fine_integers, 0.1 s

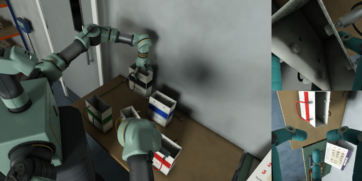R 438 -199 1219, 45 25 -86, 89 -6 45, 40, tips 0 -28 132, 24 14 132, -24 14 132. L 614 334 1107, 5 1 -100, -90 -43 -5, 66, tips 0 49 146, 30 -23 145, -31 -20 144. Base. Camera 224 -480 1801, 29 67 -68, 94 -35 6
43776,-19869,121922,20524,20438,7686,3979,0,-2771,13241,2413,1395,13231,-2436,1401,13202,61376,33368,110722,-26273,16592,-527,6642,0,4912,14644,2981,-2288,14522,-3111,-1990,14443,0,0,0

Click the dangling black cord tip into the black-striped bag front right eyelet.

43808,-19898,121906,20545,20444,7680,4007,0,-2798,13283,2377,1416,13225,-2463,1413,13215,61395,33393,104331,-26252,17212,-78,5146,0,3644,14474,2853,-1962,14455,-2834,-1080,14304,11,-16,-2
